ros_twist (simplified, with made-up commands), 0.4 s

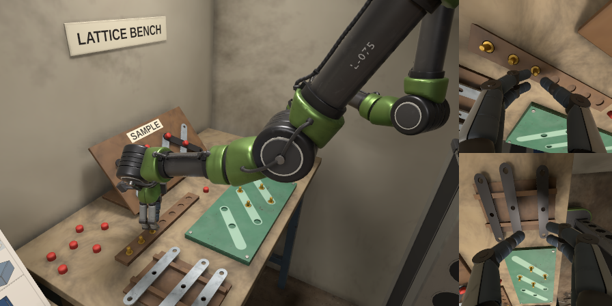R 371 -370 119, -1 0 -100, -100 -2 1, 34, tips 0 -26 145, 12 25 146, -12 25 146. L 583 207 38, 0 -1 -100, 39 -92 1, 14, tips 0 16 146, 12 -15 147, -12 -14 147. Base. Camera 119 702 613, 39 -79 -47, -88 -46 5

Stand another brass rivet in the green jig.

right_twist: {linear: {x: 0.000, y: 0.000, z: 0.000}, angular: {x: 0.00, y: 0.00, z: 0.00}}
right_gripper: {position: 0.034}
right_thumb: {thumb_x: 0.000, thumb_y: 0.000, thumb_z: 0.000}
right_index: {index_x: 0.000, index_y: 0.000, index_z: 0.000}
right_middle: {middle_x: 0.000, middle_y: 0.000, middle_z: 0.000}
left_twist: {linear: {x: 0.001, y: 0.000, z: -0.038}, angular: {x: 0.00, y: 0.00, z: 0.00}}
left_gripper: {position: 0.008}
left_thumb: {thumb_x: 0.000, thumb_y: -0.013, thumb_z: 0.000}
left_index: {index_x: 0.000, index_y: 0.014, index_z: 0.000}
left_middle: {middle_x: 0.000, middle_y: 0.011, middle_z: 0.000}
cmd_vel: {linear: {x: 0.000, y: 0.000}, angular: {z: 0.000}}
